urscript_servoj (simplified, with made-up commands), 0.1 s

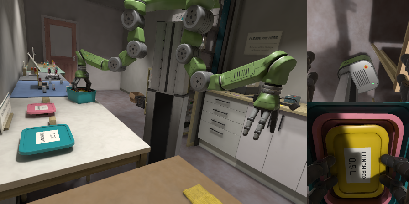R joints 82 -14 55 62 135 127 61, 133 -595 83, 0 -1 -100, 99 -15 1, 69, tips 18 -42 146, 18 43 146, -18 43 146, -18 -42 146. L joints 69 -10 43 85 109 161 -164, 215 554 134, 0 -1 -100, 92 -40 0, 126, tips 18 74 147, 18 -74 147, -18 -74 147, -18 74 147. Torso joints 833. Base. Camera 947 479 357, -85 -47 -24, -50 86 10
right: servoj([1.4393, -0.2429, 0.9546, 1.0759, 2.3518, 2.2238, 1.0610])
right: rq_move(116)
right: set_thumb([0.018, -0.042, 0.146])
right: set_index([0.018, 0.043, 0.146])
right: set_middle([-0.018, 0.043, 0.146])
right: set_ring([-0.018, -0.042, 0.146])
left: servoj([1.2037, -0.1815, 0.7466, 1.4782, 1.8993, 2.8019, -2.8585])
left: rq_move(0)
left: set_thumb([0.018, 0.074, 0.147])
left: set_index([0.018, -0.074, 0.147])
left: set_middle([-0.018, -0.074, 0.147])
left: set_ring([-0.018, 0.074, 0.147])
set_torso([0.833])
set_base([0.000, 0.000, 0.0000])

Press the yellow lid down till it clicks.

right: servoj([1.4398, -0.2522, 0.9867, 1.0710, 2.3238, 2.2705, 1.0312])
right: rq_move(118)
right: set_thumb([0.019, -0.042, 0.147])
right: set_index([0.018, 0.042, 0.148])
right: set_middle([-0.018, 0.041, 0.147])
right: set_ring([-0.018, -0.042, 0.147])
left: servoj([1.2043, -0.1821, 0.7546, 1.4711, 1.8945, 2.8074, -2.8640])
set_torso([0.832])
